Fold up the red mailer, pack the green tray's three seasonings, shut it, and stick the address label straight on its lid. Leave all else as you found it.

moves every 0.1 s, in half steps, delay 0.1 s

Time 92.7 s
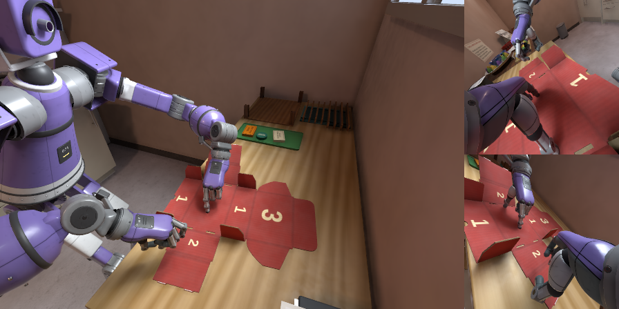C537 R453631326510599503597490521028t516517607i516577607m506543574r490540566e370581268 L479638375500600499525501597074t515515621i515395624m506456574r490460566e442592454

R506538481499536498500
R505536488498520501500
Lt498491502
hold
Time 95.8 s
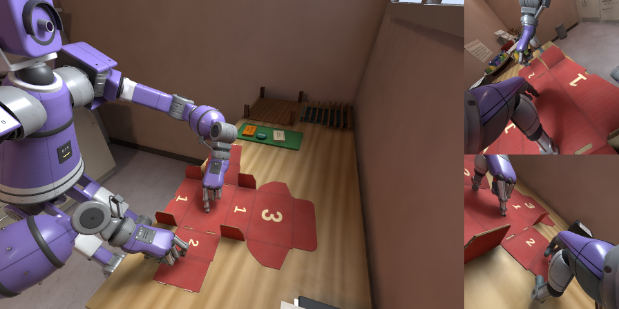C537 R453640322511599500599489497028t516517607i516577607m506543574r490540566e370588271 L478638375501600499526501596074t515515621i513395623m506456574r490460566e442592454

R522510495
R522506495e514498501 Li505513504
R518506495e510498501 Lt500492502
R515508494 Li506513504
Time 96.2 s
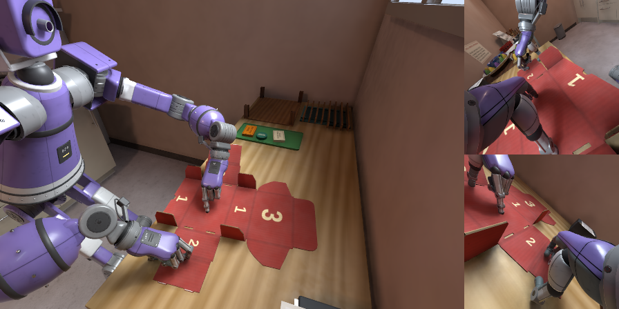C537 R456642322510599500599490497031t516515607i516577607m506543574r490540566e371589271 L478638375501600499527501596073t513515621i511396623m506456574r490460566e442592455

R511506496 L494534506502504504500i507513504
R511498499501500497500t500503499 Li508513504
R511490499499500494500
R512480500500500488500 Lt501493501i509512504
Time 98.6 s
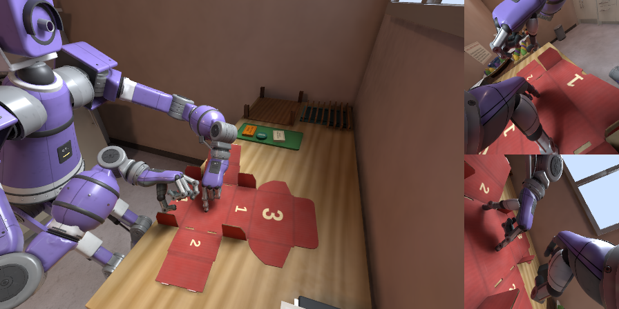C537 R463616346547573450588459524029t516517607i516577607m506543574r490540566e393608294 L478638375501600498528502596073t514515621i516397625m506456574r490460566e442592455

R503502510497500499500
R489502508498500501500 Lt501493501
R477502508
R484500504
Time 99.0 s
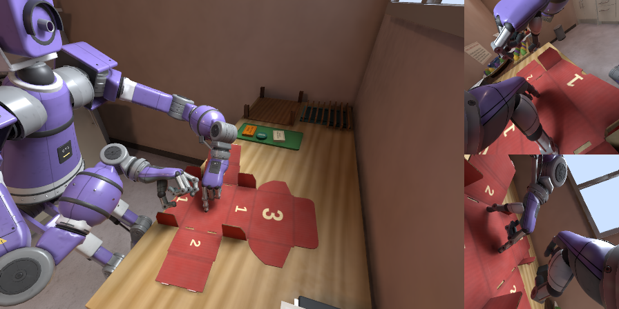C537 R462616349547571448588460525029t516517607i516577607m506543574r490540566e396608297 L478638375501600498528502596073t514515621i516397625m506456574r490460566e442592455

hold
R502502499 Li503512503
hold
Lt502493502
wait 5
Li502511503
Lt502493501
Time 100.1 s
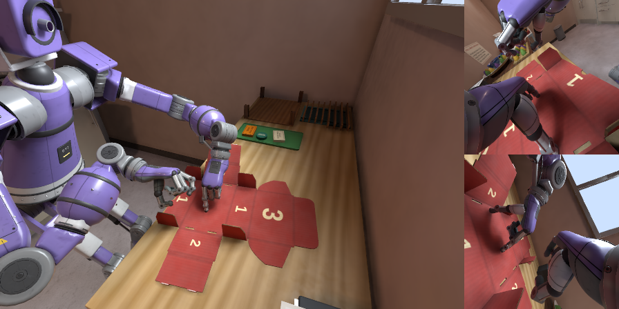C537 R460616349547572448588460525029t516517607i516577607m506543574r490540566e395609298 L478638375501600498528501596072t514515621i515397625m506456574r490460566e442592455

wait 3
Lt503494502
hold
hold
Lt503493502i503510502
hold
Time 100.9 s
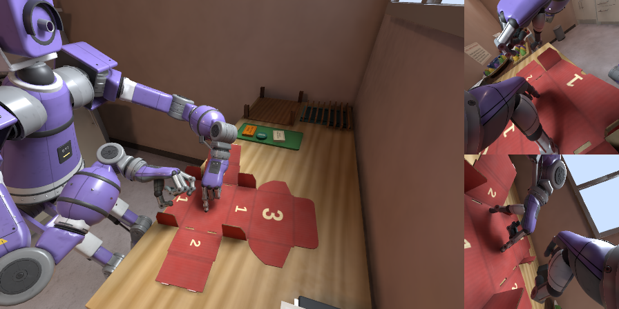C537 R460616349547572448588460525029t516517607i516577607m506543574r490540566e395609298 L478638375501600498528502596073t514515621i515398625m506456574r490460566e442592455

Li503509502
Li503510503
Li503511503
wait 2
R495502466
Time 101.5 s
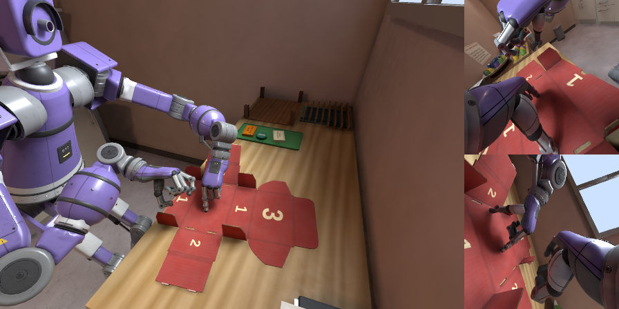C537 R460616349547572448588460525029t516517607i516577607m506543574r490540566e395609298 L478638375501600498528501596072t514515621i515397625m506456574r490460566e442592455

R488502429 Lt503494501
R480502401e429450407
R479506395506500503500e420432403
R486524412524502514500e426432422
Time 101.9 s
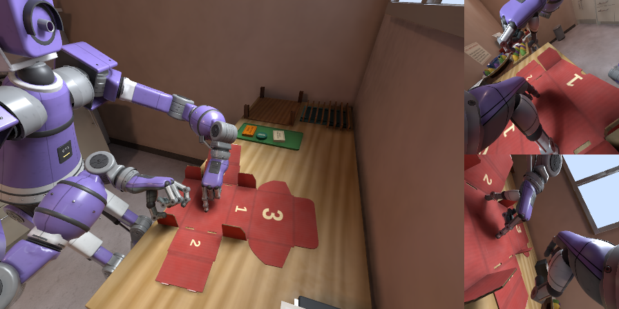C537 R457616336547572448588460525029t516517607i516577607m506543574r490540566e386603285 L478638375501600498528501596073t515515621i515397625m506456574r490460566e442592455

R496544434542506527500e439438442 Lt504494502
R503556464552510533500e463454466
R507562480556510536500
R508568489553508535500
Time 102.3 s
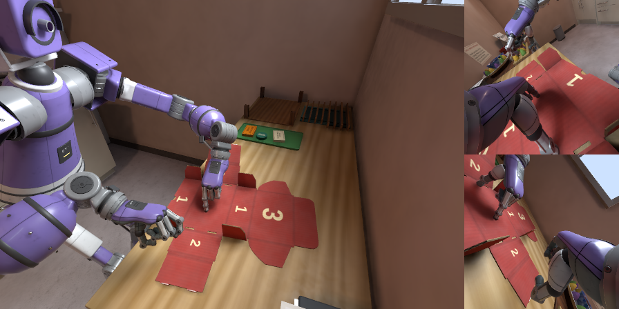C537 R455625322532590469595471512029t516517607i516577607m506543574r490540566e373590272 L478638375501600498528502596073t515515621i515398625m506456574r490460566e442592455

R508570493548508529500
R504564495530506518500
R504548498 Lt504493502
R512528498503500501500
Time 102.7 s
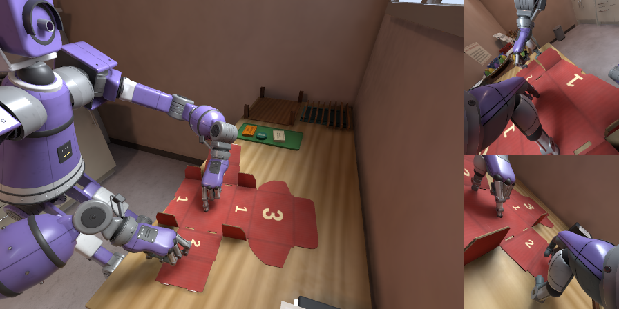C537 R455639322511599499599489499029t516517607i516577607m506543574r490540566e370588271 L478638375501600498528502596073t515515622i515398625m506456574r490460566e442592454

R523510496
R522506495 Li504511503
R518508495 Lt504494501
R514508497
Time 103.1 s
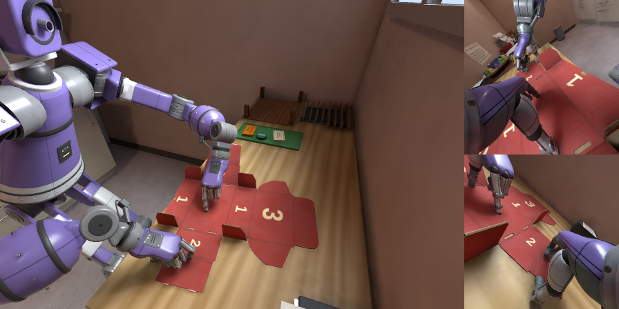C537 R458642322510599501599490499030t516515607i516577607m506543574r490540566e371590272 L478638375501600498528502596072t514515622i515398625m506456574r490460566e442592454

R512506498
R511500499498500496500
R511490499499500494500t499503499
R510480501499500489500
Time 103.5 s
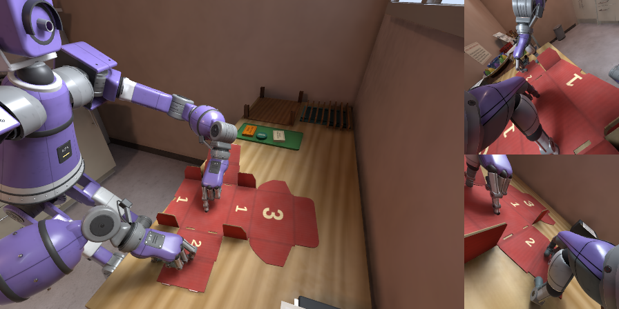C537 R459642321510599500599490499031t516515607i516577607m506543574r490540566e372590272 L478638375501600498528501596072t515515621i515397625m506456574r490460566e442592454

R508476502500500484500t500504498
R507474505500500479500
R508470507497500479500t501505497
R508468510493498479500
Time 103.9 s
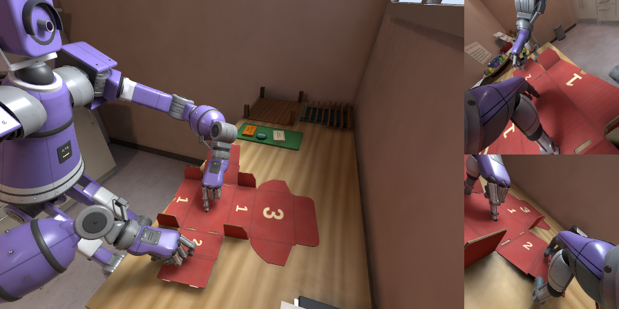C537 R459637322521598500598479499030t515516607i516577607m506543574r490540566e369589271 L478638375501600498528501596072t516515621i514397625m506456574r490460566e442592455

R506472511490498478500 Li505511503
R507472512487500475500 Lt502494502
R509470516485500476500e501514506 Lt501494502
R511468519482498480500 Li506511503
